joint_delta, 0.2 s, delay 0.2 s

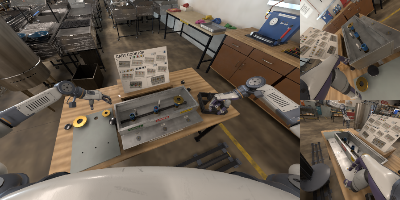R joints 37 66 -42 77 118 -88 -52, 441 -388 1012, -44 23 -87, 46 89 0, 17, tips 15 24 124, 15 70 125, 6 43 74, -10 40 66, -21 39 59. L joints 46 68 -59 95 101 -54 -51, 511 327 973, 0 1 -100, -45 89 0, 96, tips 15 12 123, 24 -106 124, 7 -106 125, -10 -40 66, -21 -39 60. Torso joints 820. Base. Head 0 52. Camera 124 2 1524, 62 0 -79, 0 -100 0

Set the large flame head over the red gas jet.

R503494499484499493491499t500500500i500499500m500500500r500500500l500500500 L505494498500492497509500t500500501i500500500m500500500r500500500l500500500 B478564500
